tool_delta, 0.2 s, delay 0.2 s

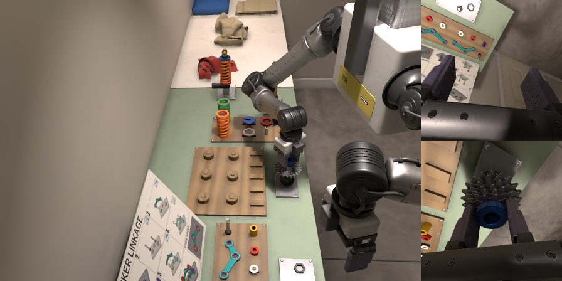R 210 916 973, 0 100 0, 85 0 53, 41. L 204 607 424, 0 100 0, 19 0 -98, 94. Base. Camera 1040, -4 64 77, 100 6 0

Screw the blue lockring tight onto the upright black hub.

R501499500500500500515 L500500500 B500500500
